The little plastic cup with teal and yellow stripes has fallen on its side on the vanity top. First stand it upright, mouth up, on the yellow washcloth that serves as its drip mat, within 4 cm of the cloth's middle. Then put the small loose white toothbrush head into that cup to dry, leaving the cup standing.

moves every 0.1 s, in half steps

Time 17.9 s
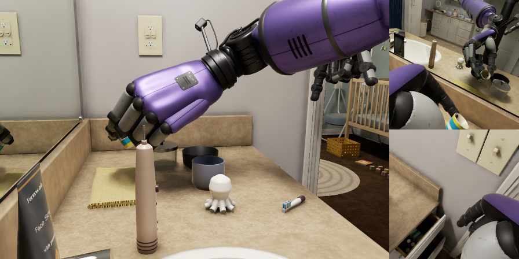C512 R601518487482590461462530587122t526481716i527683717m511576630r483570616l463568604e725487548 L455541438440566545559499581017t526448718i527387720m512424625r483429611l463431600e611460358

L464548462511478522500e486488607
L478546472504484515500e486486611
L494542485499490506500
L503524494
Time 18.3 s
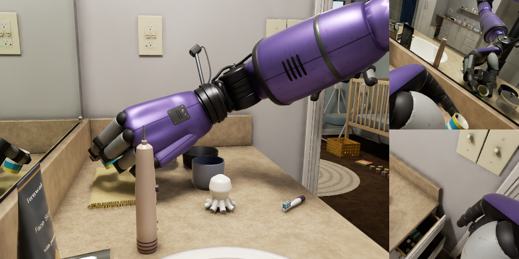C512 R601518487482590461462530587122t526481716i527683717m511576630r483570616l463568604e725487548 L448551432429556543551500586017t526448718i527387720m512424625r483429611l463431600e610460370

hold
hold
hold
hold
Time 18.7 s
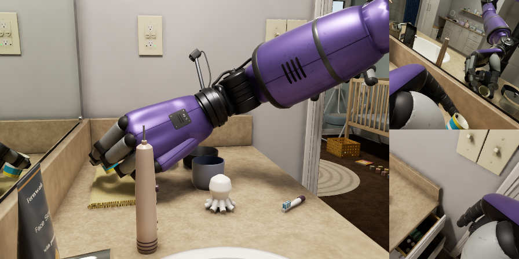C512 R601518487482590461462531587122t526481716i527683717m511576630r483570616l463568604e725487548 L448552432428557541550500587017t526448718i527387720m512424625r483429611l463431600e610460373

hold
hold
hold
L504496501
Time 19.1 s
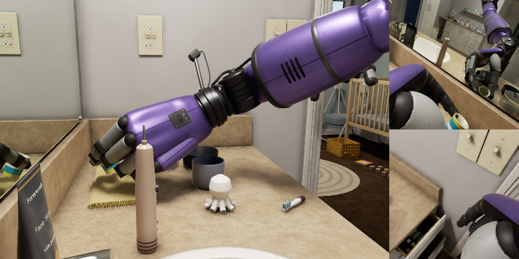C512 R601518487482590461462531587122t526481716i527683717m511576630r483570616l463568604e725487548 L448552432429557540549500587017t526448718i527387720m512424625r483429611l463431600e610460373

hold
hold
hold
hold
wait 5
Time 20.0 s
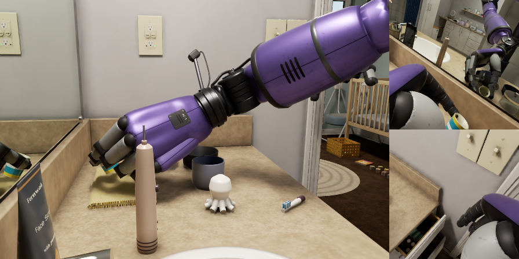C512 R601518487482590461462531587122t526481716i527683717m511576630r483570616l463568604e725487548 L448553432429557540549500587017t526448718i527387720m512424625r483429611l463431600e610460374

hold
hold
hold
hold
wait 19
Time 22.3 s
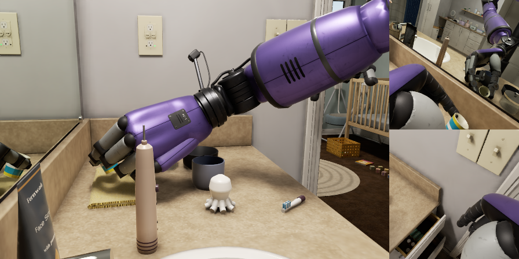C512 R601518487482590461462531587122t526481716i527683717m511576630r483570616l463568604e725487548 L448553432429557540549500587017t526448718i527387720m512424625r483429611l463431600e610460374

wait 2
L506508499
L506520499
L506516499e497484583
L509510495e502490575
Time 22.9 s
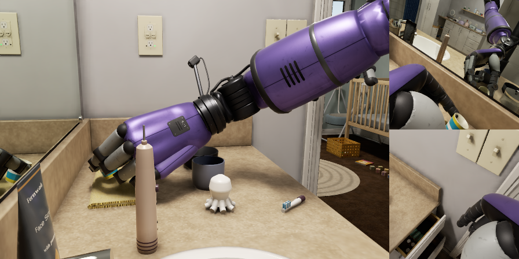C512 R601518487482590461462530587122t526481716i527683717m511576630r483570616l463568604e725487548 L447556432428557541550501587017t526448718i527387720m512424625r483429611l463431600e611460379

L519508495e501490559
L526504492e496488538
L522496491e490484527
L518498491e486482524
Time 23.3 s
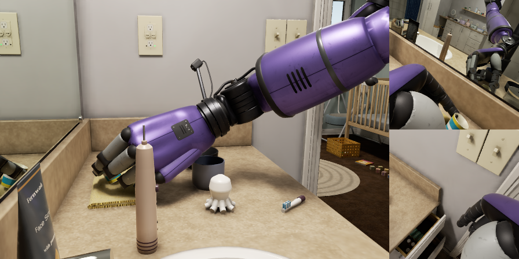C512 R601518487482590461462531587122t526481716i527683717m511576630r483570616l463568604e725487548 L450558431429557540549501587017t526448718i527387720m512424625r483429611l463431600e614463378

L515500492
L515500492
hold
hold
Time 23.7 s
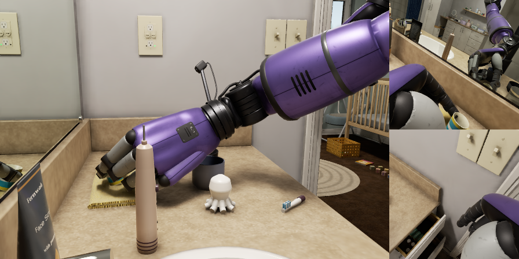C512 R601518487482590461462531587122t526481716i527683717m511576630r483570616l463568604e725487548 L452559430428557540549501587016t526448718i527387720m512424625r483429611l463431600e615464374

hold
hold
hold
hold
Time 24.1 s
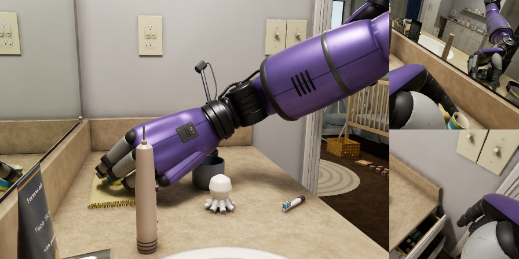C512 R601518487482590461462531587122t526481716i527683717m511576630r483570616l463568604e725487548 L452559430428557540549500587016t526448718i527387720m512424625r483429611l463431600e614464374

Lt500499500i500501500
Lt500501500i500499500
Lt500502500i500498500
Lt500504500i500496500
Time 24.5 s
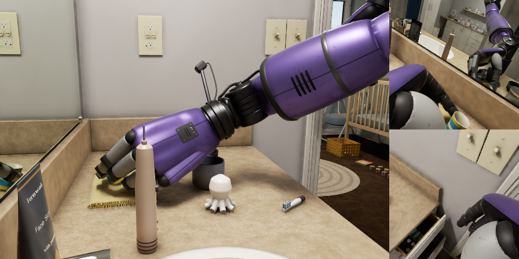C512 R601518487482590461462531587122t526481716i527683717m511576630r483570616l463568604e725487548 L452559430429557540549500587018t526450718i527386720m512424625r483429611l463431600e614464374

L506494499t500505500i500495500
Lt500511500i499489500m500500502r500500502l500500502
Lm499500504r500500503l500500503
Lr500500503
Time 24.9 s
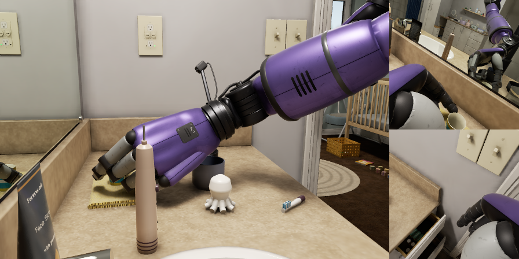C512 R601518487482590461462531587122t526481716i527683717m511576630r483570616l463568604e725487548 L452559430429557540549500587035t526460718i526375720m511424628r483430614l462431602e615464374

Li500499500m499500503r500500502l501500502
hold
Lr500500501
Lt500502500i499498500
L509482495t500503500i499497500e482482513
L515466492t500502500i499498500e483484481
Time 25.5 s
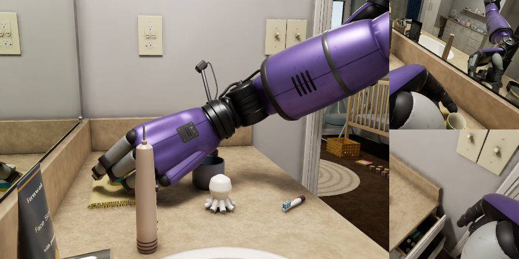C512 R601518487482590461462531587122t526481716i527683717m511576630r483570616l463568604e725487548 L452558430428557540549501587038t526463718i526373720m511424630r483429615l463431604e614464372

L521448485t500505500i500495500e489490456
L527436484t500502500i500499500e497494443
L531426485t500508500i500493500e502496436
L533422485t500501500i500500499e504494438
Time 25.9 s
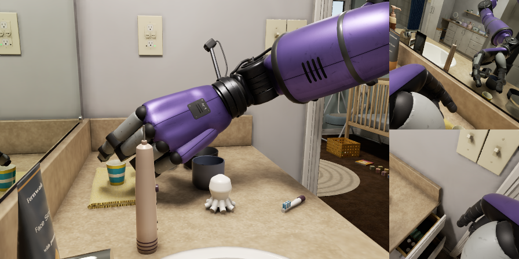C512 R601518487482590460462531587122t526481716i527683717m511576630r483570616l463568604e725487548 L458545426428558539548501588044t526467718i527369720m511424630r483429615l463431604e616465354

L529430484t500508500i500492500
L525442486t500507500i500493500
L514466490
L505488497
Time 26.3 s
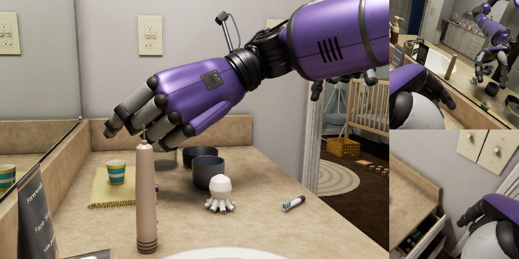C512 R601518487482590460462531587122t526481716i527683717m511576630r483570616l463568604e725487548 L464533423429558539549500587057t526476718i527361720m510424630r483429615l463431604e619465343

hold
hold
hold
hold
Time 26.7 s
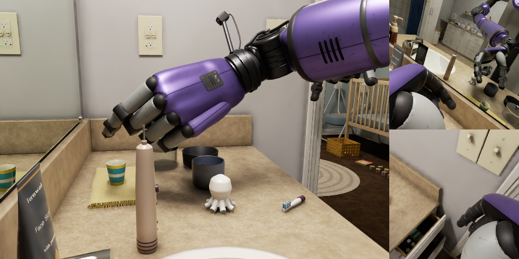C512 R601518487482590461462531587122t526481716i527683717m511576630r483570616l463568604e725487548 L463533423429557540549501587058t526476718i527360720m510424630r483429615l463431604e619466343

hold
L504496501
hold
hold
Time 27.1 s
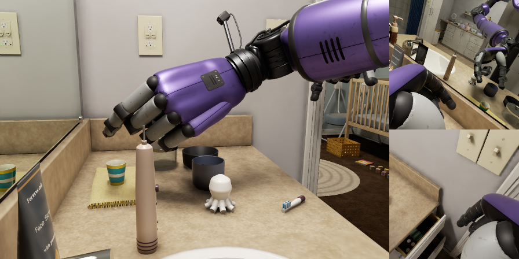C512 R601518487482590461462531587122t526481716i527683717m511576630r483570616l463568604e725487548 L464533423429557540549500587058t526476718i527360720m510424630r483429615l463431604e620466342

hold
hold
hold
hold
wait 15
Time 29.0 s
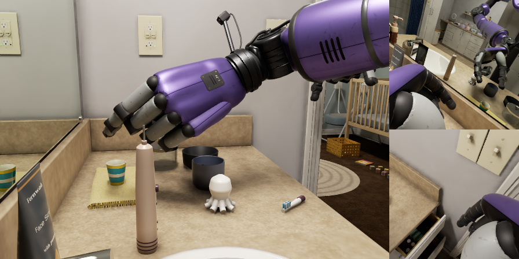C512 R601518487482590461462531587122t526481716i527683717m511576630r483570616l463568604e725487548 L464533423429557540549500587058t526476718i527360720m510424630r483429615l463431604e619466342

hold
hold
hold
hold
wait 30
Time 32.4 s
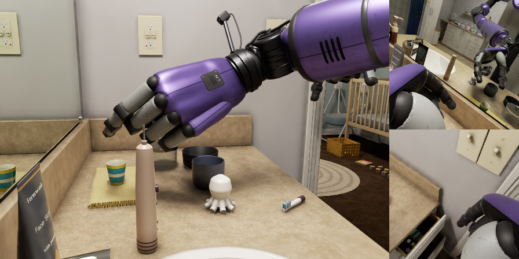C512 R601518487482590461462531587122t526481716i527683717m511576630r483570616l463568604e725487548 L464533423429557540549500587058t526476718i527360720m510424630r483429615l463431604e619466342

hold
hold
hold
hold
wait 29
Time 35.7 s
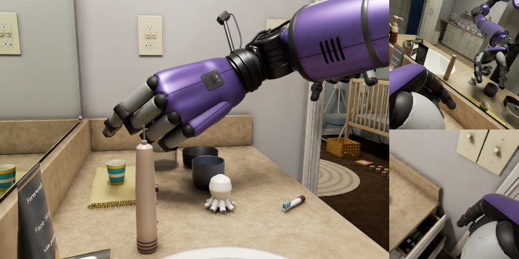C512 R601518487482590461462531587122t526481716i527683717m511576630r483570616l463568604e725487548 L464533423429557540549500587058t526476718i527360720m510424630r483429615l463431604e619466342

hold
hold
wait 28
Li500499500
Lt500507501i499491501
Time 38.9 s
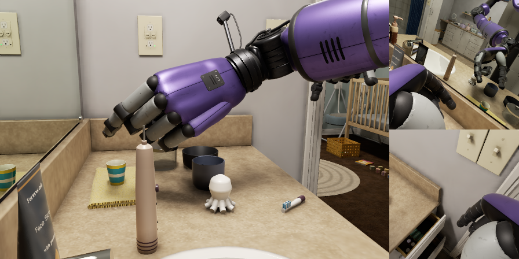C512 R601518487482590461462531587122t526481716i527683717m511576630r483570616l463568604e725487548 L464533423429557540549500587059t526477718i526360720m510424630r483429615l463431604e619466342

Lt500520502i500481502
Lt501526501i500468499
Lt501527499i501470497
Lt500523496i500483497
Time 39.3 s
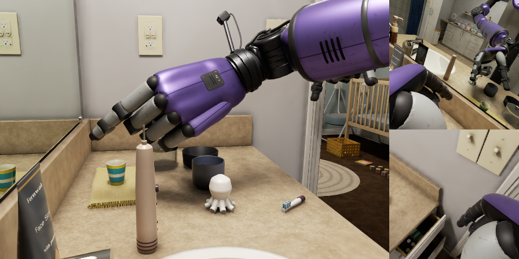C512 R601518487482590461462531587122t526481716i527683717m511576630r483570616l463568604e725487548 L464533423429557540549500587103t527505719i526326719m510424630r483429615l463431604e619466342

Lt500514497i500491498
hold
hold
hold
hold
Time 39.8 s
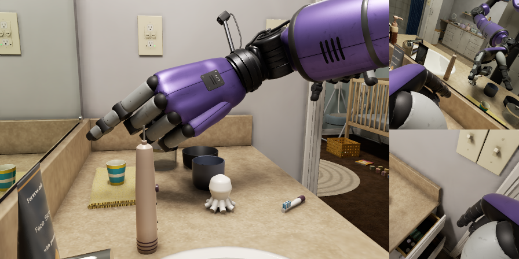C512 R601518487482590461462531587122t526481716i527683717m511576630r483570616l463568604e725487548 L464533423429557540549500587122t527519716i526317717m510424630r483429615l463431604e619466342

L517480495499512496500t500495502i500505502
L533464487495524493500t500488501i500512502e492470426
L544468477493532493500t500489501e497462406
L552486478493536491500t499488500i500512500e505462410
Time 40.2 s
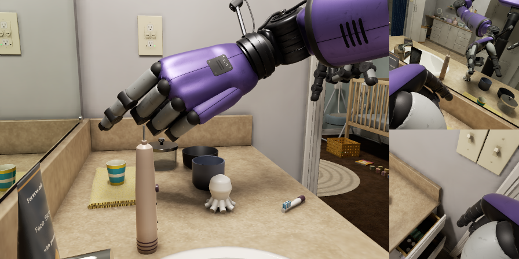C512 R601518487482590460462531587122t526481716i527683717m511576630r483570616l463568604e725487548 L470528421437561547560501580105t527508718i526329720m510424630r483429615l463431604e621462328

L554498482495536491500t499489500i500511500e506460416
L551502484493536493500t500488500i500512500e500456423
L549508484493536493500t500488500i500512500e497454433
L548508481493536493500t500489500i500511500e492450440
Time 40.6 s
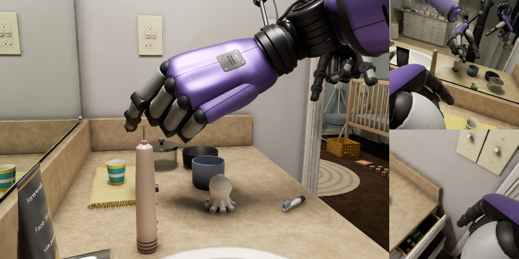C512 R601518487482590460462531587122t526481716i527683717m511576630r483570616l463568604e725487548 L482529418453567557578502562083t526493718i526344719m510424630r483429615l463431604e624454309

L547508483491536492500t500489500i500512500e486444447
L547510485491534492500t500490500i500512500e481440454
L545512485491534492500t500490500i500512500
L545512485491534494500t500490500i500512500
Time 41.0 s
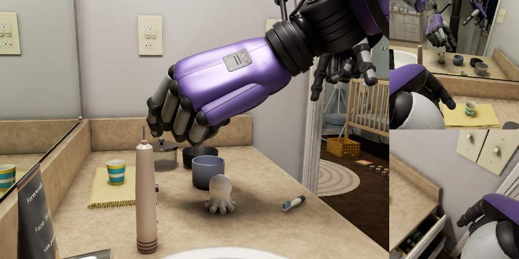C512 R601518487482590460462531587122t526481716i527683717m511576630r483570616l463568604e725487548 L492532416471573561591502541062t526480718i526360720m510424630r483429615l463431604e624443297

L545512485489534494500t500490500i500512495
L545514487489534494500t500491500i500512488
L543514487488534496500t500490495i502511481
L542516489488534496500t500490488i502511484e443418499
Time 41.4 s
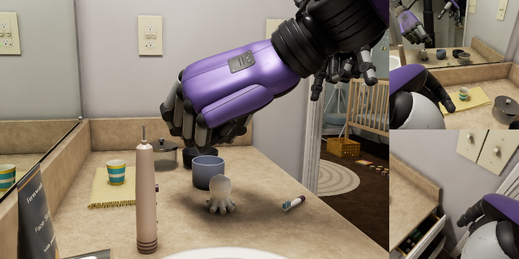C512 R601518487482590461462531587122t526481716i527683717m511576630r483570616l463568604e725487548 L504536413489579560599503514037t526465715i528379703m510424630r483429615l463431604e622432290

L543516487488534496500t501492486i502510492
L543516487488534496500t500498494i501510498
L544516489488534498500t500499497i501506499
L546518491488534498500t502490493i501506500
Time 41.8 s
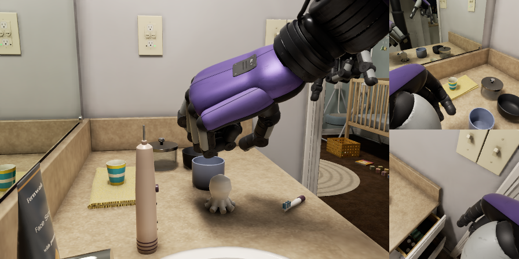C512 R601518487482590461462531587122t526481716i527683717m511576630r483570616l463568604e725487548 L513540410503584555599504489027t527460704i530389698m511425629r483429615l463431604e616419287

L546520491486532498500t502487491i500504500
L546520491486532500500t502489493
L548522492488534500500t501494497
L550524492488534500500
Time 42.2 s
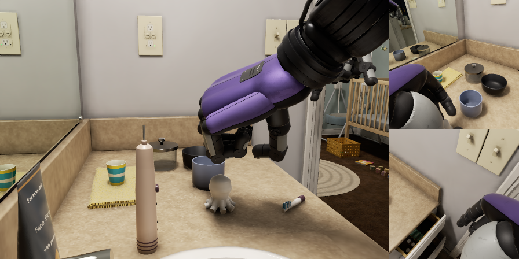C512 R601518487482590461462531587122t526481716i527683717m511576630r483570616l463568604e725487548 L523546407513588546594504465012t529446695i530391699m511425629r483429615l463431604e608407289

L548526492488534502500t500496500i500501499
L548528490488532502500i500502499
L552532492489532502500
L552534492489534504500
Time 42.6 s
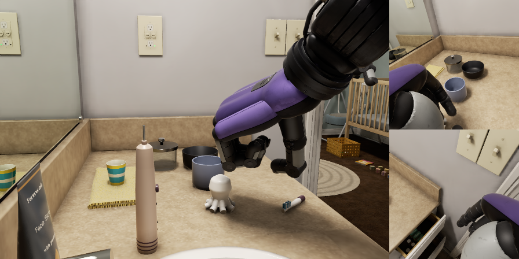C512 R601518487482590461462530587122t526481716i527683717m511576630r483570616l463568604e725487548 L533552405519592535582504443009t529443696i530391698m511425629r483429615l463431604e603401294

L552540492489534504500i501501500
L548542492489530504500
L537544494494518501500
L527540496
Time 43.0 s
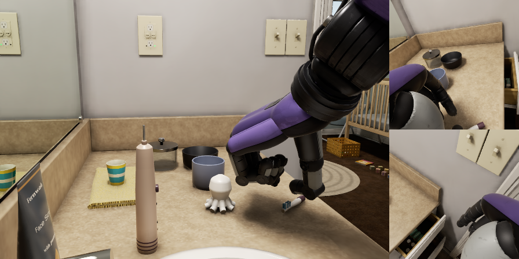C512 R601518487482590461462531587122t526481716i527683717m511576630r483570616l463568604e725487548 L542562403522594526570503429009t529443696i531392698m510424630r483429615l463431604e600403298

L513524496498500500500
L506506499i499501500
hold
hold
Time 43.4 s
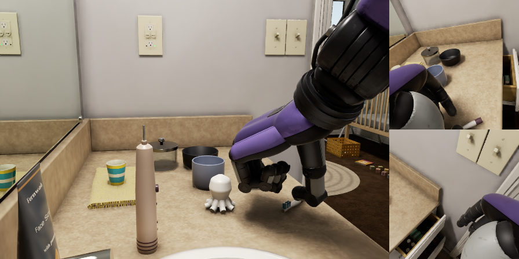C512 R601518487482590461462531587122t526481716i527683717m511576630r483570616l463568604e725487548 L543564402522594526571503429008t529443696i530392698m511424630r483429615l463431604e601405298

hold
hold
L504500499
L504502499
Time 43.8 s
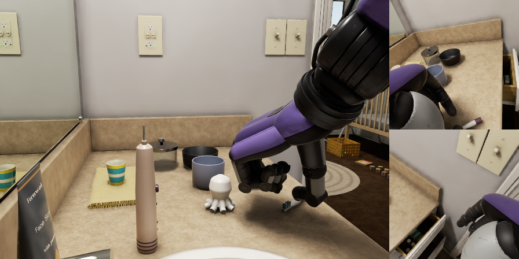C512 R601518487482590461462531587122t526481716i527683717m511576630r483570616l463568604e725487548 L543564402522594526571503429008t529443696i530392698m511424630r483429615l463431604e600405299

Li500501500
hold
L502498500
Li501501499
Lm499499500
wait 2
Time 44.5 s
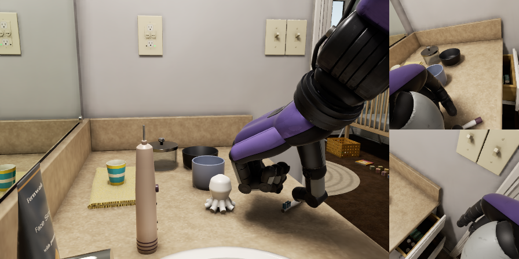C512 R601518487482590461462531587122t526481716i527683717m511576630r483570616l463568604e725487548 L543564402522594526571503429008t529443696i532393698m510424629r483429615l463431604e600405299

hold
Lm500500501
hold
hold
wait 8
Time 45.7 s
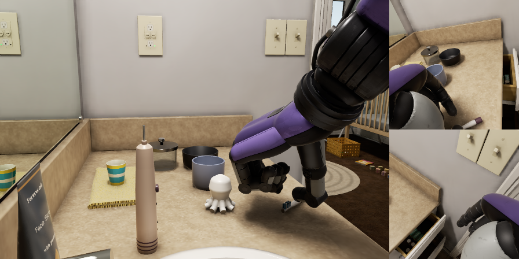C512 R601518487482590461462531587122t526481716i527683717m511576630r483570616l463568604e725487548 L543564402522594526571503429008t529443696i532393698m510424630r483429615l463431604e600405299

L504502501
L504506501
L506508501
L506510501
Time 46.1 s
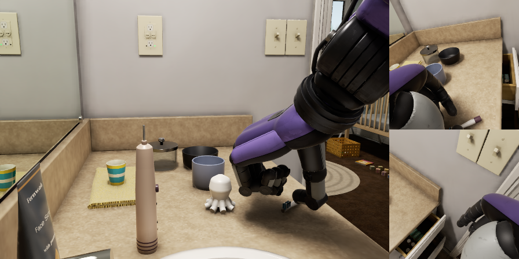C512 R601518487482590461462531587122t526481716i527683717m511576630r483570616l463568604e725487548 L543566402522594526571503429008t529443696i532393698m510424630r483429615l463431604e601406299

L504510501
L504510501
L504510501
L506510503
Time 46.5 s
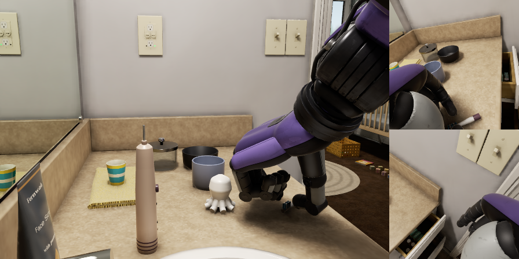C512 R601518487482590461462531587122t526481716i527683717m511576630r483570616l463568604e725487548 L543568402522594526571503429008t529443696i532393698m510424630r483429615l463431604e601408300

L504510501
L502510500
L502510498
L504510501
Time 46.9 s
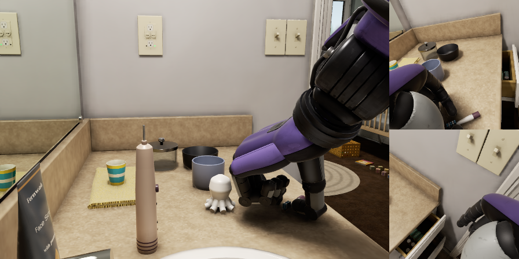C512 R601518487482590461462531587122t526481716i527683717m511576630r483570616l463568604e725487548 L543571402522594526571503429008t529443696i532393698m510424630r483429615l463431604e601410301

L504510501
R504498501 L504496501
R502498500
hold
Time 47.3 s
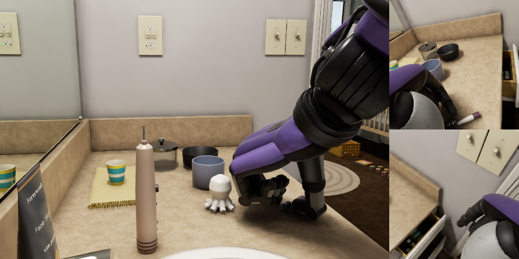C512 R601517487482590461462531587122t526481716i527683717m511576630r483570616l463568604e725487548 L543571403522594526571503429009t529443696i532393698m510424630r483429615l463431604e601410301

hold
hold
hold
L504498501t500496500i500504500
Lt500495500
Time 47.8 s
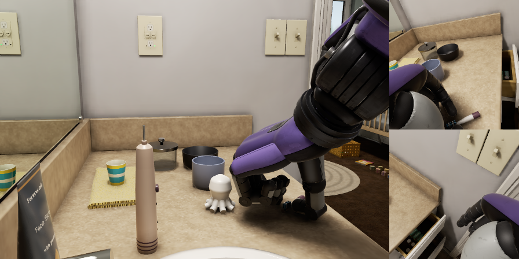C512 R601517487482590461462531587122t526481716i527683717m511576630r483570616l463568604e725487548 L543570403522594526571503429007t529442696i532393698m510424630r483429615l463431604e601411300

Li500505500
Lt500497500i500505500
Li501505500
Lt500498500i501505500
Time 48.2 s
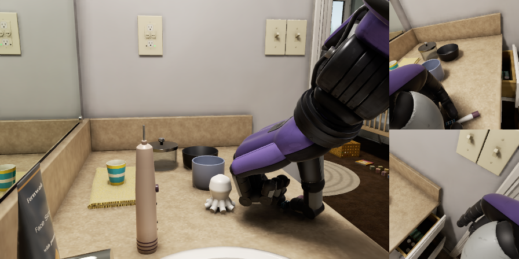C512 R601517487482590461462531587122t526481716i527683717m511576630r483570616l463568604e725487548 L543570403522594526571503429001t529438696i532398698m510424630r483429615l463431604e601411300

Lt500497500i501505500
Lt500497500i500505500
Lt500500499i499501499m500500499
Lt501498498i500503497m500500495r500500495l500499496
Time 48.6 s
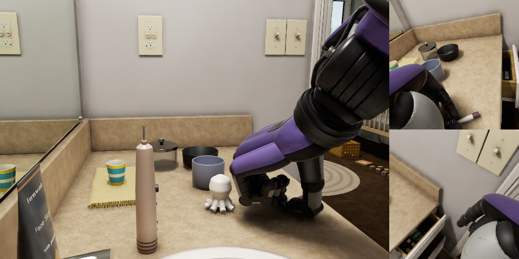C512 R601517487482590461462531587122t526481716i527683717m511576630r483570616l463568604e725487548 L543570403522594526571503429000t529436696i532402699m510424630r483429615l463431604e601410300

Lm501501494l501499495
Lt500496499i499504499m501500494r500500495
Lm501500494r500500495l501499496
Li500503499m500500494r500499495l501499496
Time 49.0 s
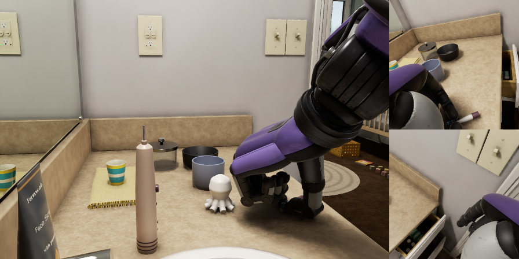C512 R601517487482590461462531587122t526481716i527683717m511576630r483570616l463568604e725487548 L543570403522594526571503429000t529436695i531403698m511424622r483429609l463430598e601411300

Lm500500495r500499495l500499496
Lm500500495r499499495l500499496
Lm500499496r499499496l500499496
hold
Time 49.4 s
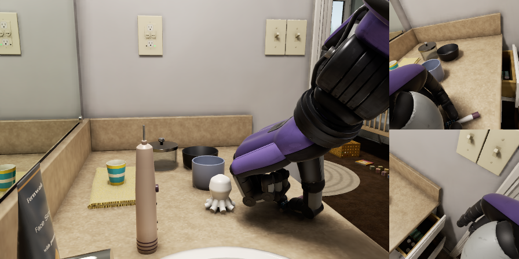C512 R601517487482590461462531587122t526481716i527683717m511576630r483570616l463568604e725487548 L543570403522594526571503429000t529436695i532403698m511424615r483429603l462428593e601411300

Lm500498498r500498498
hold
L504494501
L504490501r499498499
L502480500
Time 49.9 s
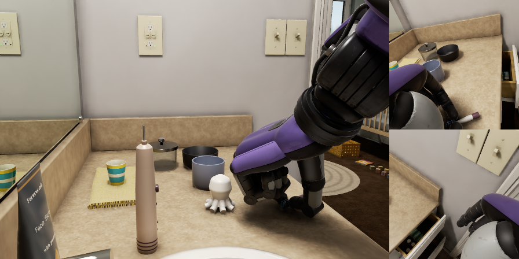C512 R601517487482590461462531587122t526481716i527683717m511576630r483570616l463568604e725487548 L543570403522594526571503429000t529436695i532402698m511422613r483427601l462428591e601410300

L500472500
L491454503498502502500
L481440507495502503500
L461428514490506509500
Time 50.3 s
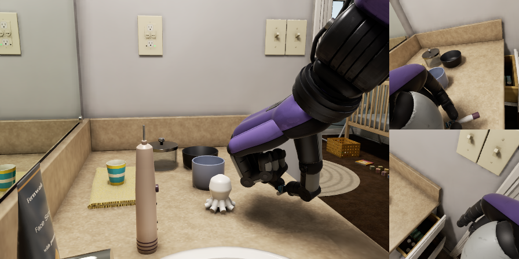C512 R601517487482590461462531587122t526481716i527683717m511576630r483570616l463568604e725487548 L540560403519595525571504429000t529436695i532402698m511422613r482426600l462428591e600402298

L445424524484512514500
L435428528479514519500
L430436531476516520500
L428446531476516522500
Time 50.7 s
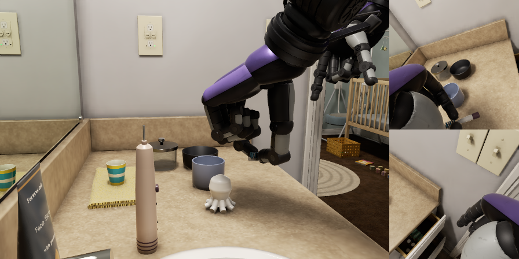C512 R601517487482590461462530587122t526481716i527683717m511576630r483570616l463568604e725487548 L526546408507599511564504423000t529436695i532402698m511422613r482426600l462428591e590383309

L426452529478514525500
L428458529479514527500
L428462529479514527500
L429466527479514527500
